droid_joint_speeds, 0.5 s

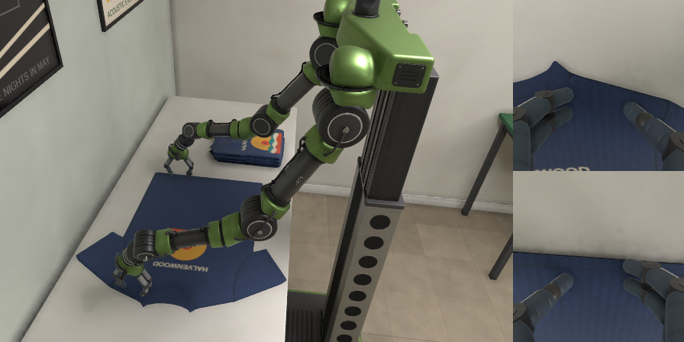R joints 16 27 47 26 -40 139, 656 -357 27, 0 0 -100, -99 -16 0, 55, tips 0 -37 145, 12 35 147, -12 35 147. L joints 8 22 55 18 -40 152, 652 278 29, 0 -1 -100, 99 -17 1, 55, tips 0 36 145, 12 -36 146, -12 -36 146. Torso joints 755. Base. Camera 221 1119 1175, 5 -80 -59, -99 -10 5

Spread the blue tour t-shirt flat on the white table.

[-0.02, -0.01, -0.03, 0.01, 0.03, -0.02, 0.56, 0.000, 0.000, 0.000, 0.000, 0.000, 0.000, 0.000, 0.000, 0.000, -0.03, 0.06, -0.13, -0.04, 0.07, 0.04, 0.56, 0.000, 0.000, 0.000, 0.000, 0.000, 0.000, 0.000, 0.000, 0.000, 0.000, 0.000, 0.000, 0.000]
